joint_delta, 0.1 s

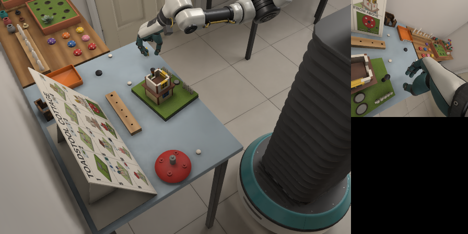R joints 19 31 85 7 -74 39, 509 -496 904, -1 1 -100, 76 -66 -1, 23, tips 15 28 125, 24 66 126, 6 66 125, -10 40 66, -21 39 60. Torso joints 402. Base. Camera 891 305 1684, -31 -51 -80, -85 53 -2

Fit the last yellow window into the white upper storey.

R471567463621591402500t500500500i500500500m500500500r500500500l500500499 B500500500
